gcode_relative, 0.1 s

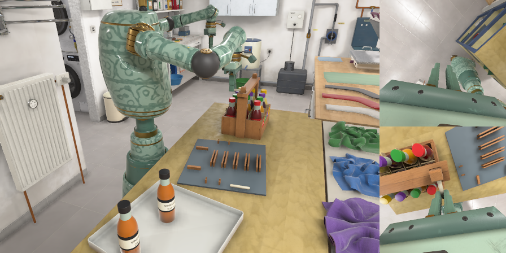R 416 -208 1090, 0 0 -100, -45 -89 0, 8. L 414 494 1160, 0 0 -100, 3 -100 0, 16. Base. Camera 166 -1339 1440, 5 91 -42, 100 -6 -2

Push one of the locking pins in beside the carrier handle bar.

T1 G91 G1 X2.3 Y-1.2 Z-0.8 A0.0 B0.0 C0.0 S0.0
